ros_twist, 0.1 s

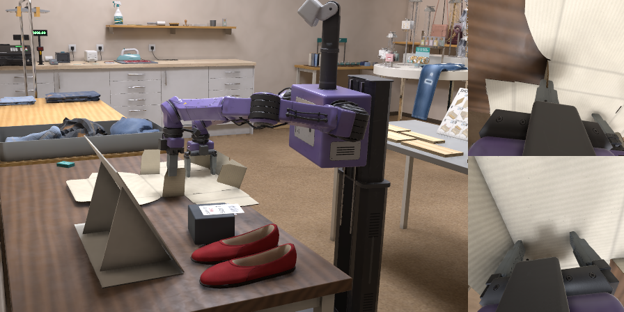R 464 -212 815, 0 0 -100, 98 19 0, 93. L 603 32 889, 4 1 -100, 19 -98 0, 2. Base. Camera 810 1801 1379, -22 -95 -24, -97 23 2

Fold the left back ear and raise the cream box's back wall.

right_twist: {linear: {x: 0.000, y: 0.000, z: 0.000}, angular: {x: 0.00, y: 0.00, z: 0.00}}
right_gripper: {position: 0.094}
left_twist: {linear: {x: -0.119, y: -0.023, z: 0.026}, angular: {x: 0.01, y: -0.19, z: 0.03}}
left_gripper: {position: 0.003}
cmd_vel: {linear: {x: 0.000, y: 0.000}, angular: {z: 0.00}}
